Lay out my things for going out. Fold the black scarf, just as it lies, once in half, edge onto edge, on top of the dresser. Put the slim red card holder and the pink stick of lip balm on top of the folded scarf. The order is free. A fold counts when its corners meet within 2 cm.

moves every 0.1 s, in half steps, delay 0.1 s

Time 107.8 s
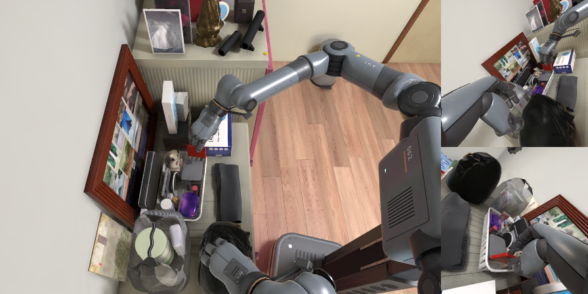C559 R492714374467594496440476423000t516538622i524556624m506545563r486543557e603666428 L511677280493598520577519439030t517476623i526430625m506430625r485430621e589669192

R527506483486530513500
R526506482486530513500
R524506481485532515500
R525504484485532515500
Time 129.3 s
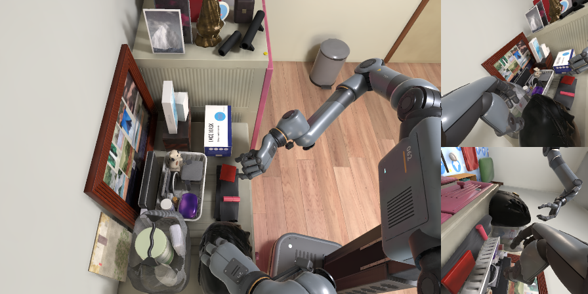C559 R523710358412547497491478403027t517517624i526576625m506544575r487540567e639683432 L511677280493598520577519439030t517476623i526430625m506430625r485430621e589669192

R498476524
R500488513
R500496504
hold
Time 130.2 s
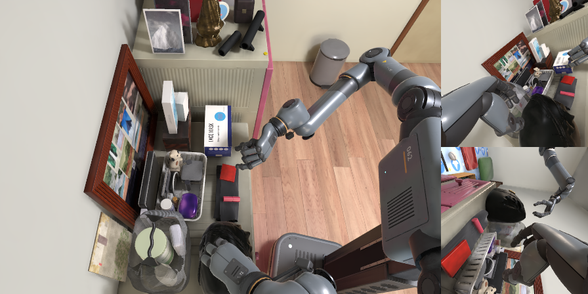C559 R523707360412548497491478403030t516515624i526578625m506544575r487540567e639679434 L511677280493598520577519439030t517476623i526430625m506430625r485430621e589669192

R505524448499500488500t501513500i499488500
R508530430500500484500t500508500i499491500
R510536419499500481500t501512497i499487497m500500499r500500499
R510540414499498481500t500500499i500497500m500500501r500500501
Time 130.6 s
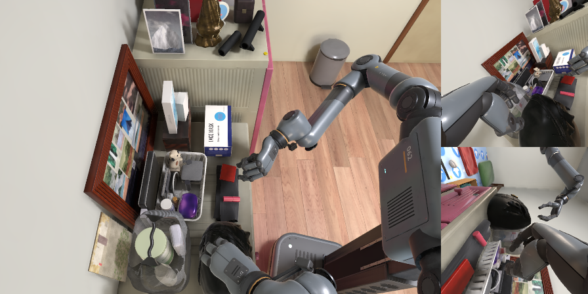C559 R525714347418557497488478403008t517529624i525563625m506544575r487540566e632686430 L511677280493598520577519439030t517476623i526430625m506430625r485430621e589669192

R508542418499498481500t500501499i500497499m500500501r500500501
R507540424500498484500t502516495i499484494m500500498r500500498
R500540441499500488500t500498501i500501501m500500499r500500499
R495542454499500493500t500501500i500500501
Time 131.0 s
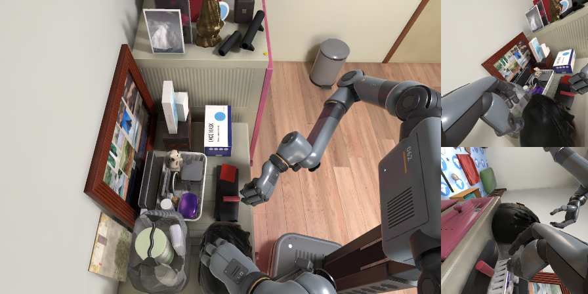C559 R526723331425566497486480403000t518538621i524553622m506544574r487540565e623696421 L511677279493598520577518439030t517476623i526430625m506430625r485430621e589669192

R489542465t499492503i501510503m500500501r500500501
R487538473m500500501
R490530485
R491524495
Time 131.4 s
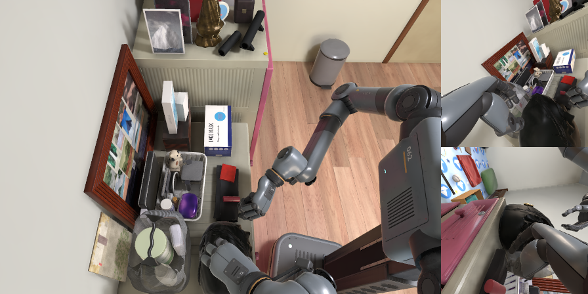C559 R524732325426567496486480403006t517530624i525562625m506544575r487540566e621702415 L511677279493598520577519439030t517476623i526430625m506430625r485430621e589669192

R491520500
R491518500
R493518501
R493516501
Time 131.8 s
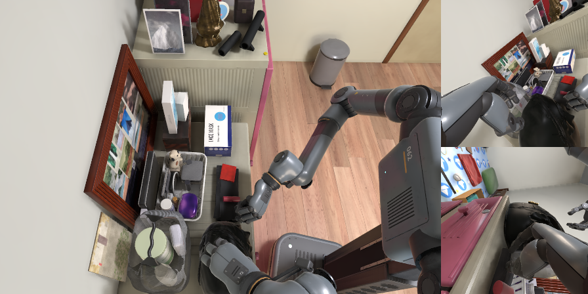C559 R522736325426567496486479403007t517530624i525563625m506544575r487540566e620704413 L511677280493598520577519439030t517476623i526430625m506430625r485430621e589669192

R493516501
R493514501
R496510500
hold
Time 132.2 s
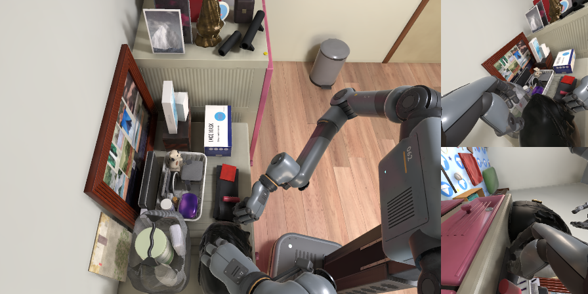C559 R521739325426567496486480403007t517530624i525563625m506544575r487540566e620705412 L511677279493598520577519439030t517476623i526430625m506430625r485430621e589669192

hold
hold
hold
Rt501500500
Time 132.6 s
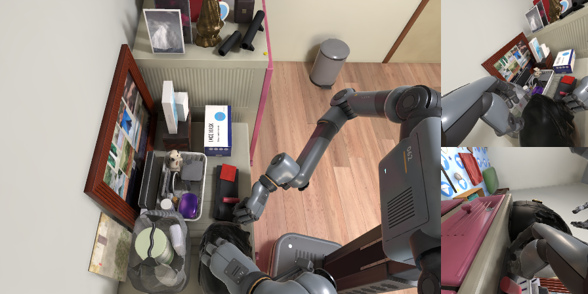C559 R521739325426567496486480403007t516530624i525563625m506544575r487540566e620705412 L511677279493598520577519439030t517476623i526430625m506430625r485430621e589669192

hold
R500498500
R500492500
R499484502
R501476503
R503464506
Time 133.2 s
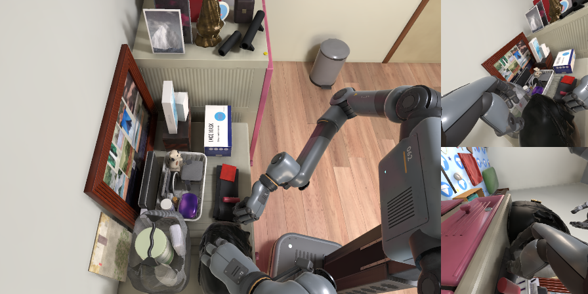C559 R521737325426567496486479403007t517530624i525563625m506544575r487540566e619703414 L511677279493598520577519439030t517476623i526430625m506430625r485430621e589669192

R508448511
R509444514
R508452511
R505468507
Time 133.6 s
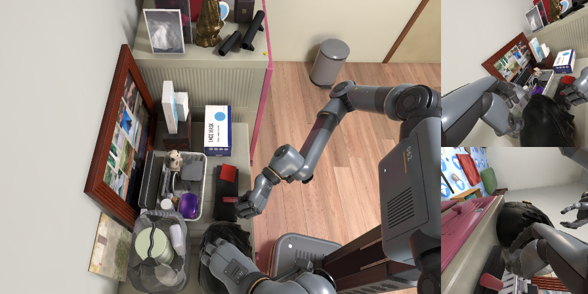C559 R522726327426567496486479403007t517530624i525563625m506544575r487540566e618698419 L511677279493598520577519439030t517476623i526430625m506430625r485430621e589669192

R503484504
hold
hold
R495500509498498495500t500502500i500499500 L501500514499496497500
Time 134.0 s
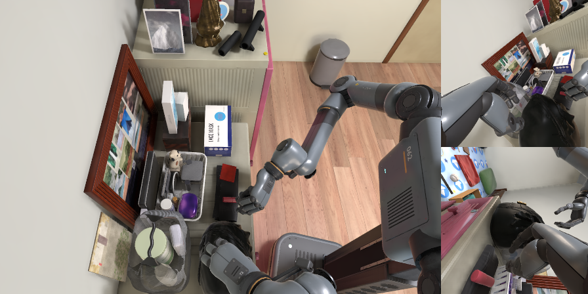C559 R522723328426567496486479403007t517530624i525563625m506544575r487540566e618697420 L511677279493598520577519439030t517476623i526430625m506430625r485430621e589669192

R486498522497494489500t500505500i500496500 L503502536496490495500m500501500r500501500
R476496540494490481500t500505500 L504504564491484491500t500499500i500501500
R469496554494488474500t500505500i500496500 L504506582489480487500t500498500i500502500m500502500r500502500
R467494553494490474500t500505500i500495500 L503506579488480489500t500496499i500503499m500502499e411500556
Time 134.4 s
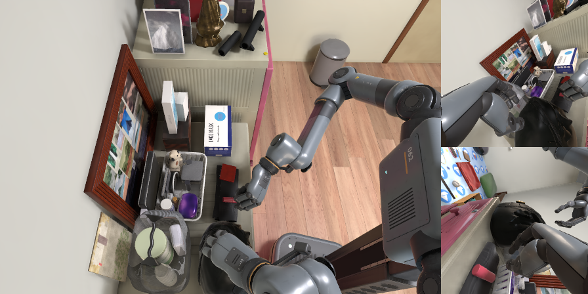C559 R519722333433574491489478403000t517535624i525559625m506544575r487540566e610680427 L512678288496599516583512445029t517476623i526430625m506431625r485431621e577662196

R472494544495492479500t500505500 L503506570490482490500t500499500i500502500m500501500e417528566
R479496534496492482500t500505500i500495500 L505506562492484489500t500496499i500502499m500502499e426522567
R480496533496496482500t500504500i500495500e460400499 L506504556493484492500t500501500i500499500m500501500r500501500e435510565
R479498532497498485500t500501500i500497500e473434495 L507504551493486492500t500496500i500501500m500502500
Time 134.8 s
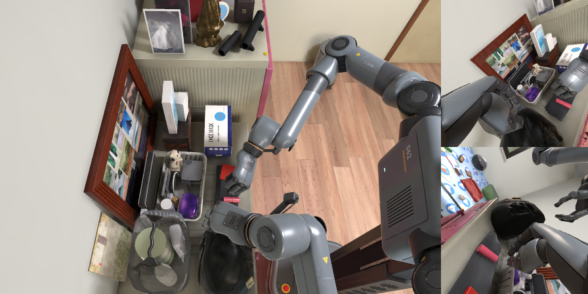C559 R514722342445582484492476403000t517540624i524554625m506544575r487540566e601656430 L512679303503600508590500457023t517473623i525433624m506433624r486432621e560666210

R480502528497496485500t500507498i499493498m500500499r500500499e487484495 L505506550493486492500t501492498i500504499m500503499
R483506527497494485500t501513496i499488495m500500497r500500497e494520494 L504510552493486492500t501486497i499508499m500504499
R481512526496494486500t502516494i499485493e493534492 L501518557491486491500t500503501i500498501m500499500r500501500
R480528521498496492500t501507498i499494498m500500497r500500497e490534490 L499544561490480485500t499507502i500497501m500498501
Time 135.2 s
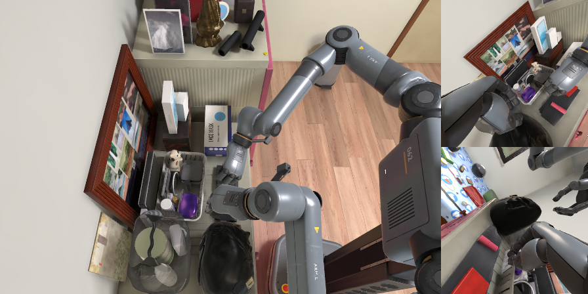C559 R510722347453587481492475404000t516542624i524552625m506544574r487540565e599655429 L513681312509600504594493466013t518466621i525437623m506436624r486433621e552666219

R477538517498498495500t501503499i500498499m500500497r500500497 L496570554491476484500
R477542513m500500497r500500497 L491588538493480483500
R484540509500500500500t501502499m500500497r500501498 L487596520494484486500
R491534504t501503499m500500499 L488600509496484486500
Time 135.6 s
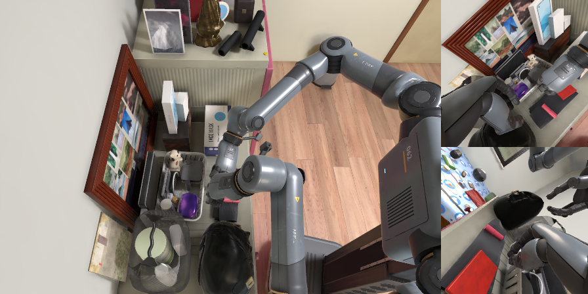C559 R505731352458588479493473404000t516542623i524552625m506544569r487541561e597665425 L512697324522598499596478482022t517472623i525434624m506434625r486434621e546673235

R499526502 L491596504498486487500e509530512
R503520499r500500501 L493590505498488490500e509526509
R502518501 L494580503498492495500
R502518501t502508497i500492497 L495570502
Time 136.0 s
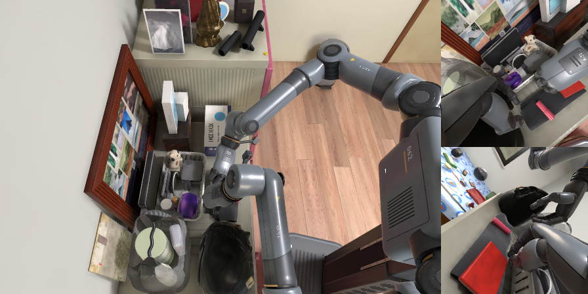C559 R504736352458588479493474404000t515542623i524552625m506544569r487541561e596668424 L510717326531595500595469493022t517472623i525434624m506434625r486434621e548679238

R501514503t503514495i499487494m500500499r500500499 L496560500
Rt503516494i499484493m500500497r500501498 L498552499
Rr500500497 L500542500
Rm500500497r500501497 L503532499
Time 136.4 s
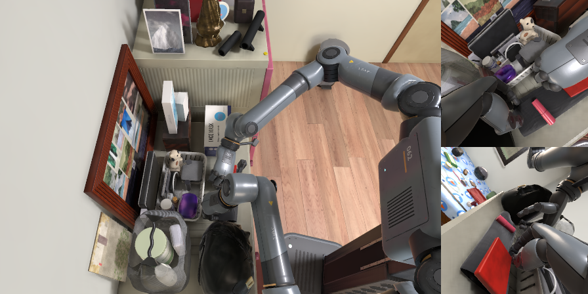C559 R504739353458588479493474404000t515544623i524551624m506544567r487542560e597669424 L509728326531595500595469493022t517472623i525434624m506434625r486434621e549682238

Rm500501498 L501520498
Rm500501498r500501498 L500510500
hold
hold
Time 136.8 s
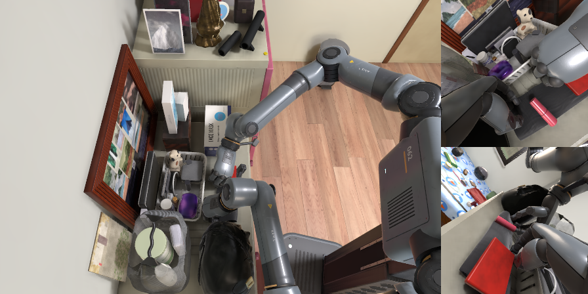C559 R505739353458588479493474404000t514545622i524551624m506545564r486543557e597669424 L509733326531595500595469493022t517472623i525434624m506434625r486434621e550684238

hold
L496500500501500503500
L493500501i500500501
L491502500500500504500
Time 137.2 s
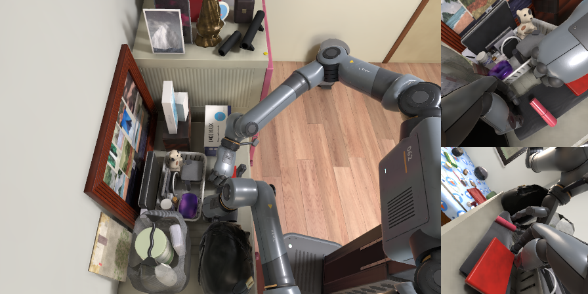C559 R505739353458588479492474404000t514545622i524551624m506545564r486543556e597669424 L508733326530595500595470493022t517472623i525434624m506434625r486434621e551684238

L491500500500500504500
hold
L497500501i500500499m500499500
hold
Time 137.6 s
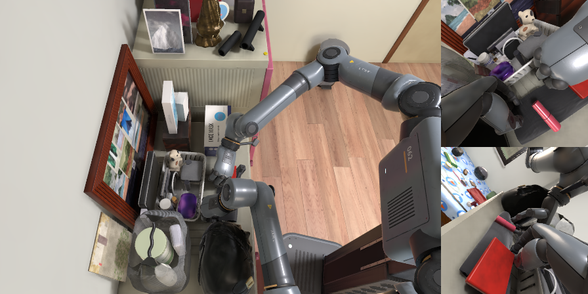C559 R505739353458588479492474404000t514545622i524551624m506545564r486543556e597669424 L507733326528596500596472493022t516472623i525434625m506435625r486434621e551684238

hold
Lm500499500
hold
hold
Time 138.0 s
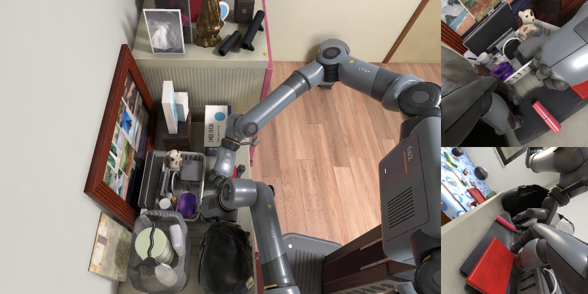C559 R505739353458588479492474404000t514545622i524551624m506545564r486543556e597669424 L507733326528596500596472493022t516472623i525434624m506434624r486434621e550684238

hold
L504490500499500502500
L509480500500500504500
L519482499
L528492499
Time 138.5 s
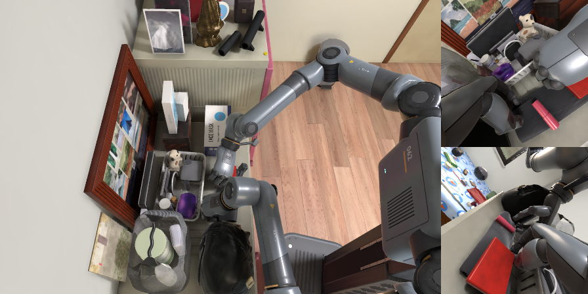C559 R505739353458588479492474404000t514545622i524551624m506545564r486543556e597669424 L508731326526597500596474493022t516472623i525434624m506433624r486434621e550684237

L527502501
L518512501
L507516499
L500516500e501498498
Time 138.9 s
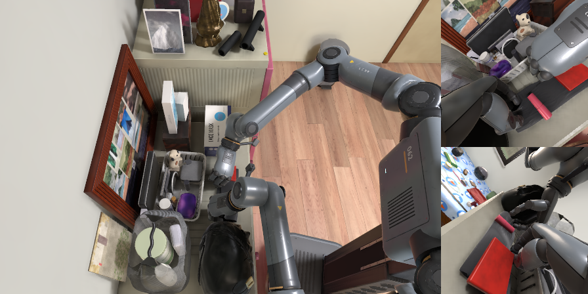C559 R505739353458588479492474404000t514545622i524551624m506545564r486543556e597669424 L513732326526597500596474493022t516472623i525434624m506433624r486434621e552685236

L495512502
L492506502
L493502501i500499501
L491500500
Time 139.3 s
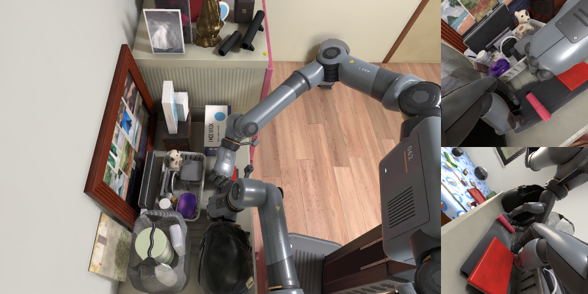C559 R505739353458588479493474404000t514545622i524550624m506545564r486543556e597669424 L512734326526597500596474493022t516472623i525435624m506434624r486434621e551685237

L490500502
L490500502
L490502502
L490502502
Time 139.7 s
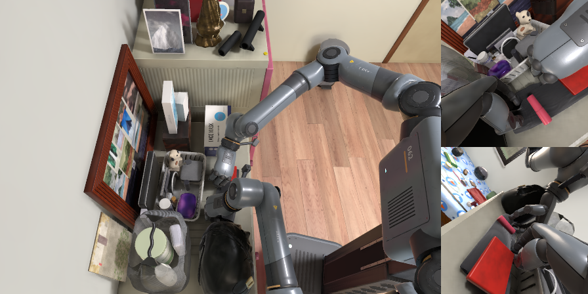C559 R505739353458588479492474404000t514545622i524550624m506545564r486543556e597669424 L510734326526597500596474493021t516473623i525435625m506434624r486434621e551684237

Li500498500
Lm500500501
Li500497500
Li500497501
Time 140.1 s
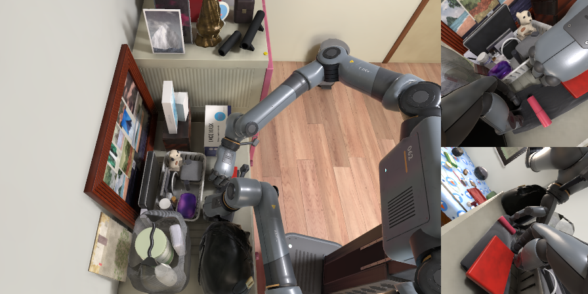C559 R505739353458588479493474404000t514545623i524550624m506545564r486543556e597669424 L509734326526597500596474493022t516473623i525435624m506434625r486434621e551684238

hold
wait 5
Li500498500m500499500
L503502499
L509502500
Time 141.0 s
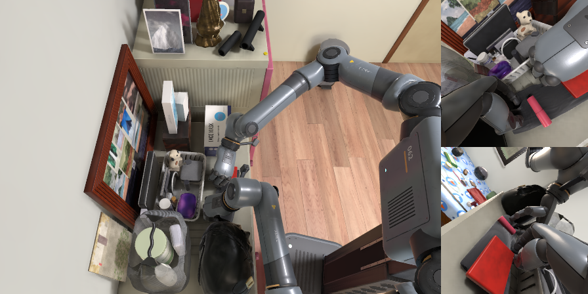C559 R505739353458588479493474404000t514545623i524550624m506545564r486543556e597669424 L509734326526597500596474493022t516473623i525434625m506434625r486434621e551684237

L512500502
L517500502m500500499
L517502502
L515502501
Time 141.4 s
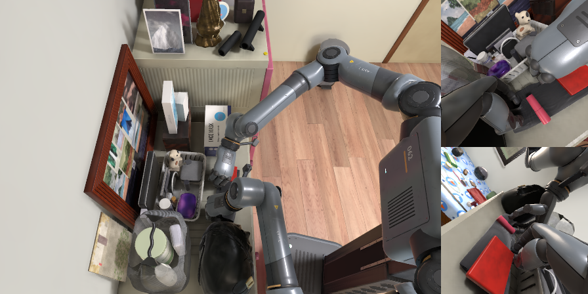C559 R505739352458588479493474404000t514545623i524550624m506545564r486543556e597669424 L512734327526597500596474493023t516473623i525432625m506434624r486434621e551685237

L517502502i500501500
L517502502
L511502501m500500501
Li500501500
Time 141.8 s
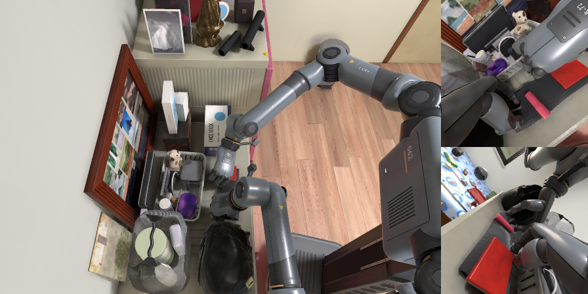C559 R505739353458588479493474404000t514545623i524550624m506545564r486543556e597669424 L515734327526597500596474493023t516473623i525433625m506434624r486434621e552686237

L502500501i500501500
Li500502500
hold
hold
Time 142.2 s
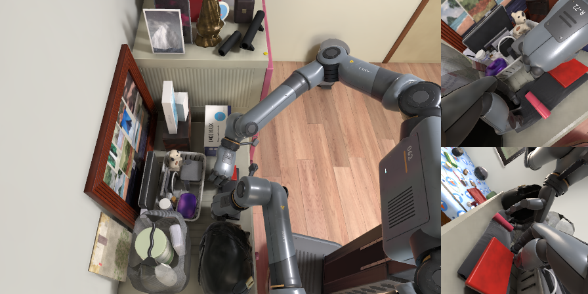C559 R505739353458588479492474404000t514545623i524550624m506545564r486543556e597669424 L515734327526597500596474493022t516473623i525433625m506434625r486434621e552686237

hold
L500498500501500503500t500498500i500503499m500501500r500502500
L500496500t501497500r501506500
L502494501500500504500t500499500i500503500m500502500r500503500
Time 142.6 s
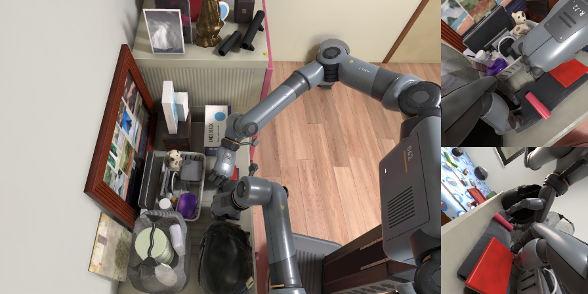C559 R505739353458588479492474404000t514545623i524550624m506545564r486543556e597669424 L515734327525597500597475493020t517472623i525435624m506435624r486435621e552686237

L502492501500500504500t500496500i500504500m500505500r500505500
L503494499500500504500t500496500
L503498499500500504500i500505500m500505500r500506500
L500500500t500496500m500505500r501506500
